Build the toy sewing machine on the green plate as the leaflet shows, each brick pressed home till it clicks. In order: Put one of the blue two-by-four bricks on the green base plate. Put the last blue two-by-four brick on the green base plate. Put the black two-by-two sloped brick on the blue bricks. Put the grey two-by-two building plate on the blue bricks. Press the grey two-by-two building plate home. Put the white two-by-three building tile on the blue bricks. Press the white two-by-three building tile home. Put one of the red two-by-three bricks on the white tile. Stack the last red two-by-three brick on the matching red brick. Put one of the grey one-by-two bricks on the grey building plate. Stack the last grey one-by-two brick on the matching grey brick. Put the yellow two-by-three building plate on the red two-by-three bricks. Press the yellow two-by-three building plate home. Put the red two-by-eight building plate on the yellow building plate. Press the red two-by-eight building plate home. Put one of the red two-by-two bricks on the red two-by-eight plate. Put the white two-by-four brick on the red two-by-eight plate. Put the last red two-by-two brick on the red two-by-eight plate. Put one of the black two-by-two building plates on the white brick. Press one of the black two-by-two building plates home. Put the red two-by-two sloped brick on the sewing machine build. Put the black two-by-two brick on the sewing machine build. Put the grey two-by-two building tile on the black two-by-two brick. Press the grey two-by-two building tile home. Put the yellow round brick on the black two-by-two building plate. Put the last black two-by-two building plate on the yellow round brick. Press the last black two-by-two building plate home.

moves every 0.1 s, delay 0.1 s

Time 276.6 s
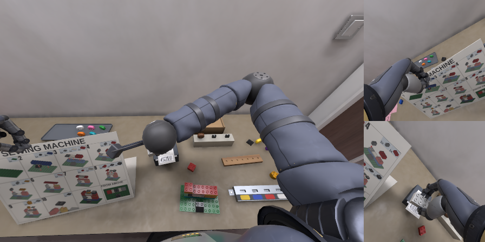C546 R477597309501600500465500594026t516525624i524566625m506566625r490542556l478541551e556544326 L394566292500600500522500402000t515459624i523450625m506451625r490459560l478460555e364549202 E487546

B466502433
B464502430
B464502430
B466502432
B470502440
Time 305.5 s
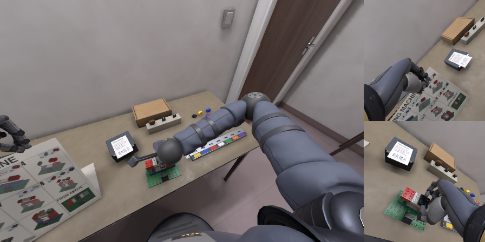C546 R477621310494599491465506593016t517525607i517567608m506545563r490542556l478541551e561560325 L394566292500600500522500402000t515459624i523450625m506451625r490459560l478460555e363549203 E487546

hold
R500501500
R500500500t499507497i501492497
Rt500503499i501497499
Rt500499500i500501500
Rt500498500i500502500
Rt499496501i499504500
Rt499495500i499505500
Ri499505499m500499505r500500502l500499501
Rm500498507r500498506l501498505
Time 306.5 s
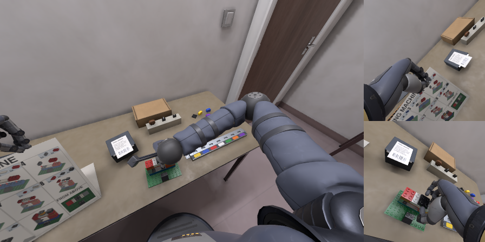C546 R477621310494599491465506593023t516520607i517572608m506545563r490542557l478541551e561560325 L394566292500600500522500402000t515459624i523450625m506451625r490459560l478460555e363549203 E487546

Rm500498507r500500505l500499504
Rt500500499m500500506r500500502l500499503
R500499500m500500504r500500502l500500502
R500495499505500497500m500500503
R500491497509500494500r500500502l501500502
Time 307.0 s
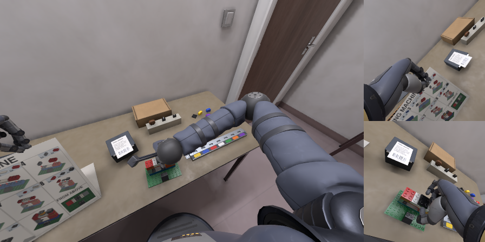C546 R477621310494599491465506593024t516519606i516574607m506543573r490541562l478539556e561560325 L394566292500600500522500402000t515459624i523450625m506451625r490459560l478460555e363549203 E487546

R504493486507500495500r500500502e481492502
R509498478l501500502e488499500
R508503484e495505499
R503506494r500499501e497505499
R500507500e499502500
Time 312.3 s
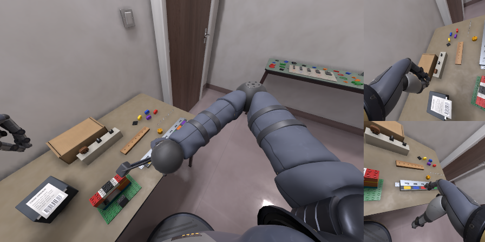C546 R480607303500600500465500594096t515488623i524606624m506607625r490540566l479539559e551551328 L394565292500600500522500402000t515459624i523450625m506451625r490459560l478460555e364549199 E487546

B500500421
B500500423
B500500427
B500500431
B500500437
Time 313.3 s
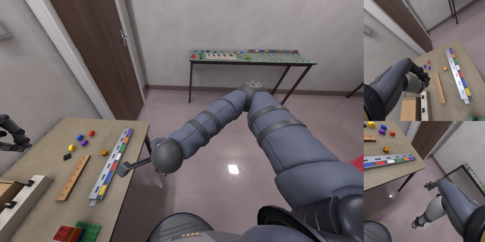C546 R480607303500600500465500594096t515488623i524606624m506607625r490540566l479539559e553551327 L394565292500600500522500402000t515459624i523450625m506451625r490459560l478460555e363549201 E487546

L499500499 B500500482
R499500499 L499500498 B500500491
B498500498
B494500501
B488500501
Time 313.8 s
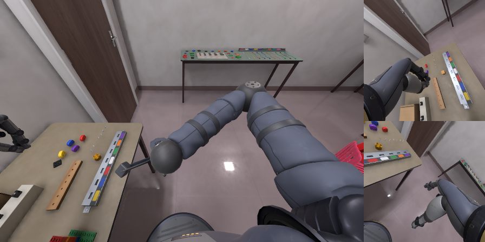C546 R480607303500600500465500594096t515488623i524606624m506607625r490540566l479539559e554551326 L394565292500600500522500402000t515459624i523450625m506451625r490459560l478460555e363549203 E487546

B481500501
B475500500
B469500500
B463500500
B458500500
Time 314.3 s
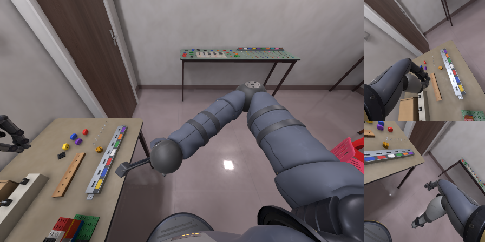C546 R480607303500600500465500594096t515488623i524606624m506607625r490540566l479539559e554551328 L394565292500600500522500402000t515459624i523450625m506451625r490459560l478460555e363549205 E487546

B453500499
B449500499
B444500499
B440500500
B437500500
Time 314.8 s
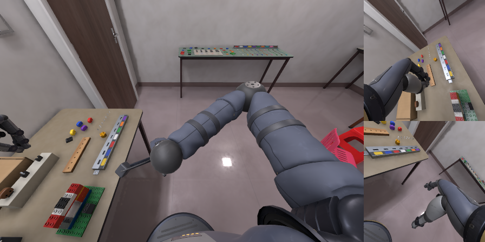C546 R480607303500600500465500594096t515488623i524606624m506607625r490540566l479539559e554551329 L394565292500600500522500402000t515459624i523450625m506451625r490459560l478460555e363549206 E487546

B434500500
B432500499
B430500499
B428500499
B427500500
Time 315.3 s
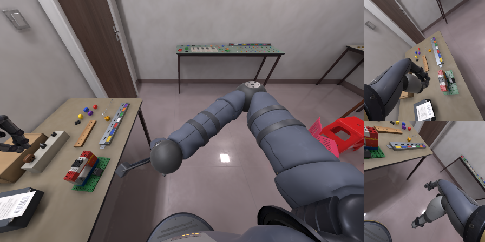C546 R480607303500600500465500594096t515488623i524606624m506607625r490540566l479539559e554551326 L394565292500600500522500402000t515459624i523450625m506451625r490459560l478460555e363549203 E487546

B427500500
B428500500
L500500501 B429500499
B430500499
B432500499
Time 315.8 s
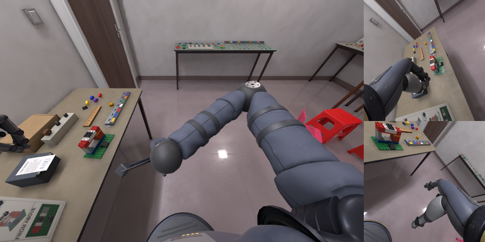C546 R480607303500600500465500594096t515488623i524606624m506607625r490540566l479539559e554551327 L394565292500600500522500402000t515459624i523450625m506451625r490459560l478460555e363549203 E487546

B434500500
B437500500
B440500500
B444500499
B449500499
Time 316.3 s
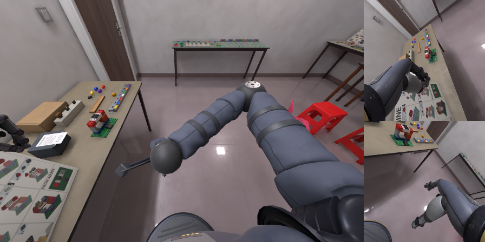C546 R480607303500600500465500594096t515488623i524606624m506607625r490540566l479539559e554551330 L394565292500600500522500402000t515459624i523450625m506451625r490459560l478460555e362549206 E487546

B454500500
B459500500
R500500501 B464500500
B469500500
B475500500
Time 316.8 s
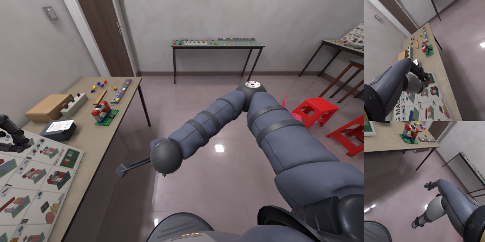C546 R480607303500600500465500594096t515488623i524606624m506607625r490540566l479539559e554551328 L394565292500600500522500402000t515459624i523450625m506451625r490459560l478460555e363549205 E487546

B481500500
B487500500
hold
B499500502
B500500509
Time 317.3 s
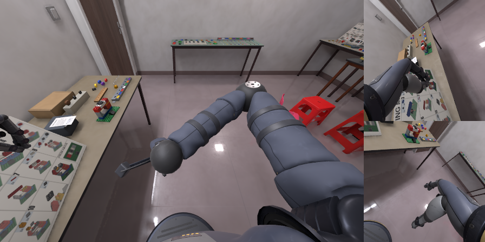C546 R480607303500600500465500594096t515488623i524606624m506607625r490540566l479539559e554551327 L393565292500600500522500402000t515459624i523450625m506451625r490459560l478460555e363549204 E487546

B500500519
B500500528
L499500498 B500500537
R499500500 L499500499 B500500545
R499500500 B500500552
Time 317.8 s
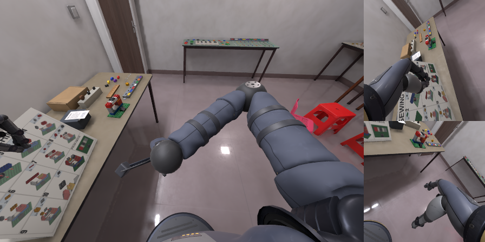C546 R480607303500600500465500594096t515488623i524606624m506607625r490540566l479539559e556551325 L393565292500600500522500402000t515459624i523450625m506451625r490459560l478460555e363549206 E487546

L500500499 B500500558
B500500565
B500500570
B500500574
B500500577
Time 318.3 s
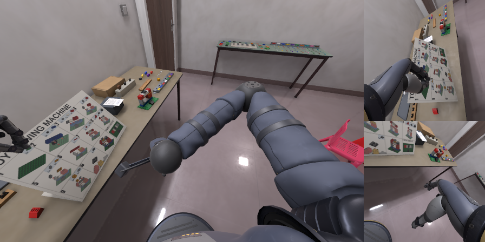C546 R479607303500600500465500594096t515488623i524606624m506607625r490540566l479539559e554551326 L393565292500600500522500402000t515459624i523450625m506451625r490459560l478460555e363549203 E487546

L500500499 B500500579
B500500580
B500500581
B500500580
B500500578
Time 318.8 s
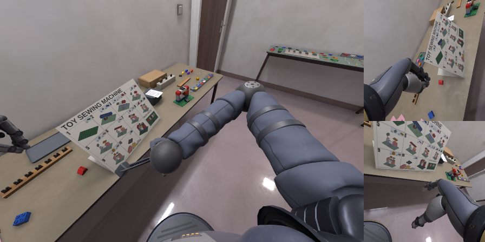C546 R479607303500600500465500594096t515488623i524606624m506607625r490540566l479539559e554551326 L393565291500600500522500402000t515459624i523450625m506451625r490459560l478460555e363550202 E487546

R500500500 B500500575
B500500571
B500500565
B500500559
L501499501 B500500553
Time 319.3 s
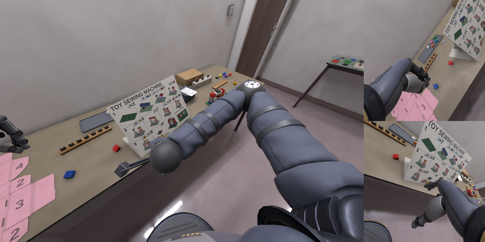C546 R479607303500600500465500594096t515488623i524606624m506607625r490540566l479539559e554551326 L393565291500600500522500402000t515459624i523450625m506451625r490459560l478460555e363550202 E487546

R501500500 B500500546
B500500537
R501500500 B500500529
B500500520
L501500501 B500500511
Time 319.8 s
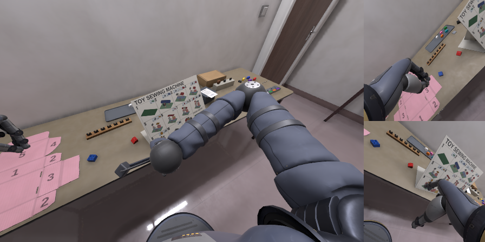C546 R480607303500600500465500594096t515488623i524606624m506607625r490540566l479539559e555551326 L393565292500600500522500402000t515459624i523450625m506451625r490459560l478460555e363549204 E487546

R501500500
L501500501
hold
hold
hold
R486503506501497499500t500512501i500492501m500492500
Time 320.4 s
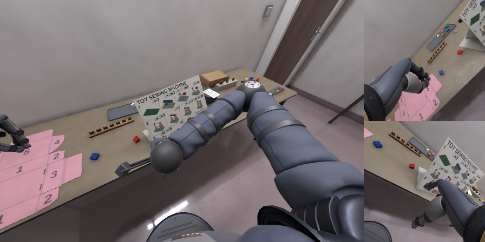C546 R480607303500600500465500594096t515488623i524606624m506607625r490540566l479539559e554551326 L393565292500600500522500402000t515459624i523450625m506451625r490459560l478460555e363549203 E487546

R471507511501495498500t500517501i500488501m500488500
R460509514501493497500t500514501i500487501m500488500
R455510515502492496500t500512500i500488500m500488500e466499496
R454511517502492497500t500513500i500488500m500488500e467498495
R455511520502492497500t500506500i500489500m500488500e470503494
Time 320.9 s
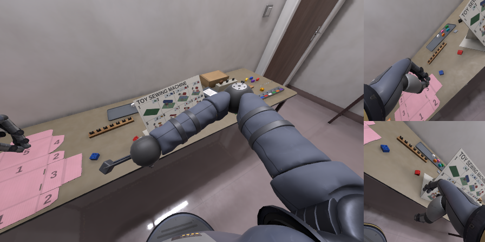C546 R464611309505600502456501590070t515506625i523590626m506592625r490540566l479539559e543552325 L394565292500600500522500402000t515459624i523450625m506451625r490459560l478460555e363549203 E487546

R460511527502491497500t500505500i500496500m500494500e476505494
R464512533503491498500i500495500m500495500e482503495
R471512539503492498500t500501500i500499500m500499500e487503496
R477511543503492497500t500507499i500495499m500496499r500501498l500500499e493510497
R483510546503491498500t500501500i500499500m500499500r500501500l500500501e497525497
